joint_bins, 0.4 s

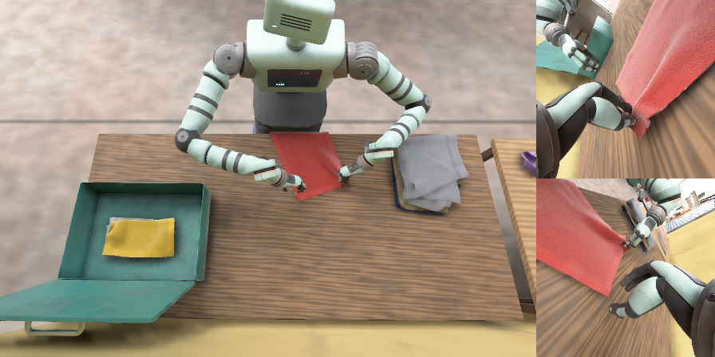R joints 76 45 -61 104 102 -65 -10, 485 2 89, 17 3 -98, -9 100 1, 35, tips 13 16 105, 18 63 106, 3 63 105. L joints 21 61 -17 126 92 -70 -17, 433 209 38, 26 -1 -97, -25 97 -7, 0, tips 13 -33 105, 19 -46 107, 4 -31 101. Torso joints 183. Base. Camera 808 -77 1135, -33 -1 -94, -1 100 -1

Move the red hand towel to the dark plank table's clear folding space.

133 104 124 100 147 118 103 110 128 128 128 128 128 128 128 128 128 128 128 128 128 128 128 128 0 128 128 128 128 128 128 128 128 128 128 128 128 128
